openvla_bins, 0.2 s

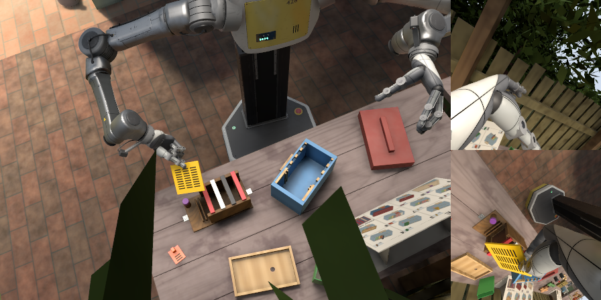R -142 48 1294, 76 64 -6, 19 -13 97, 0, tips 17 42 135, 17 59 136, 7 48 68, -11 47 60. L 413 -95 901, -70 71 8, -58 -63 52, 104, tips 9 10 133, 25 -112 135, 6 -113 135, -11 -113 131. Base. Camera 1405, -11 -43 -90

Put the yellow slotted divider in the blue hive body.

164 127 121 155 135 135 0 128 128 129 128 128 128 128 128 128 128 128 128 128 128 128 128 128 128 255 128 128 128 128 128 128 128 128 128 128 128 128 128 128 128
